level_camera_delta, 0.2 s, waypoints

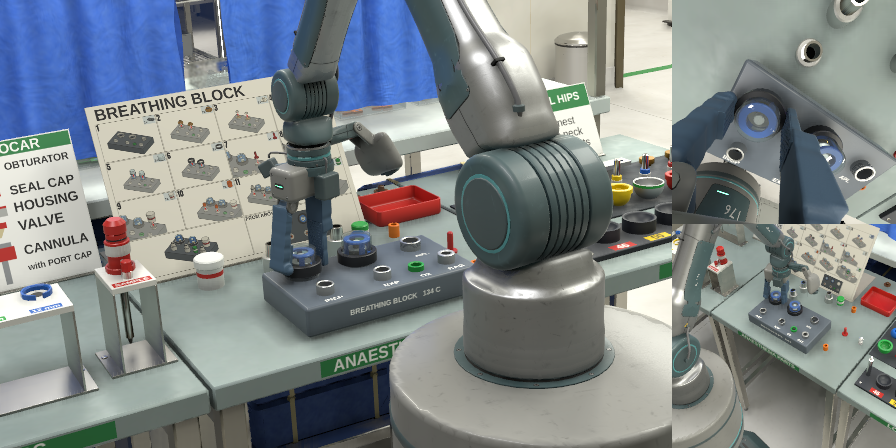R -69 604 1544, -1 100 0, 72 1 69, 57. Base. Camera 673, -2 34 94, 100 6 0

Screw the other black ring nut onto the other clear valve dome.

R501502501500501499511 B500500500
